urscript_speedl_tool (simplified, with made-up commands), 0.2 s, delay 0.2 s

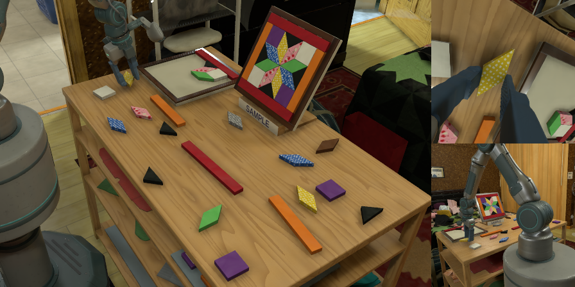R -268 802 1423, 18 97 14, 77 -23 60, 38. Base. Camera 840, 1 61 79, 100 -2 0

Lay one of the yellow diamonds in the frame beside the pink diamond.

speedl(in_tool([-0.041, 0.242, 0.012, -0.07, -0.23, 0.79]), a=5)
rq_move(159)
set_base([0.000, 0.000, 0.00])
